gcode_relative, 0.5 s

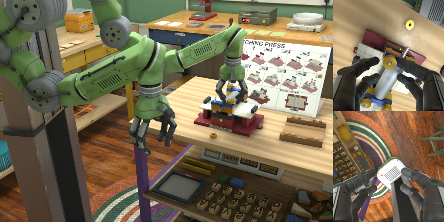R 342 -192 196, 0 0 -100, -65 -76 0, 48, tips 18 -32 146, 18 32 147, -18 32 146, -18 -32 147. L 520 290 134, -2 12 -99, -100 -9 1, 35, tips 18 25 147, 18 -25 147, -18 -25 146, -18 25 147. Base. Camera 594 -1029 715, -22 87 -43, 97 23 -4

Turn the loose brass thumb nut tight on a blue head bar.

T1 G91 G1 X0.0 Y0.0 Z0.0 A0.0 B0.0 C0.0 S48.1
T2 G91 G1 X-8.3 Y-4.1 Z0.5 A0.1 B-0.3 C31.1 S34.7
